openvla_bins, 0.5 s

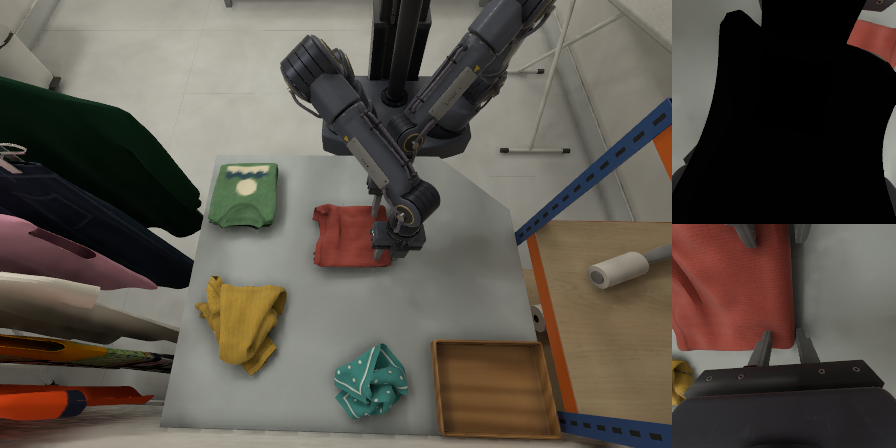R 122 75 833, -13 51 85, 99 4 12, 34. L 122 -29 882, -12 73 68, -99 -4 -12, 34. Base. Camera 817, -2 -42 -91

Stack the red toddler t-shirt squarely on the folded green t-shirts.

128 130 130 128 128 128 79 128 130 130 128 128 128 79 128 128 128
